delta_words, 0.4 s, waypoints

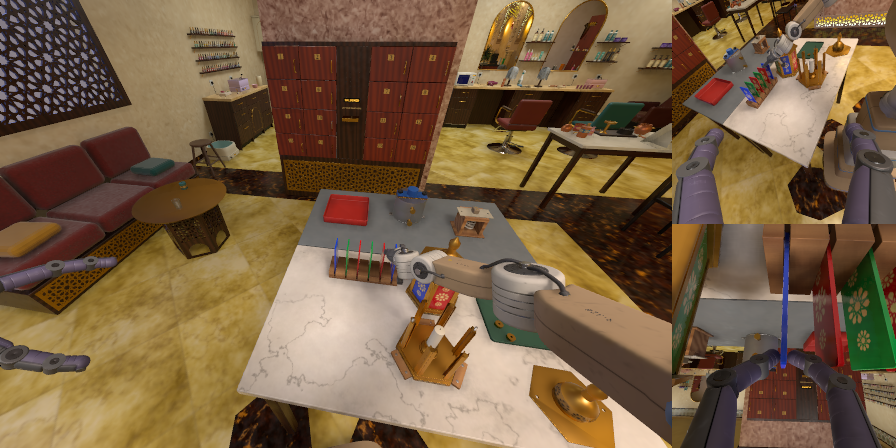R 229 611 592, 13 60 79, -99 0 17, 7, tips 0 -12 146, 0 11 147. L -342 287 172, 73 56 40, 35 19 -92, 126, tips 0 75 146, 0 -74 147. Base. Camera 766, 0 63 78, 100 0 0

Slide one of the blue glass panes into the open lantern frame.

R right 0 close 7t500507498i500490496 L right 0 B500500500
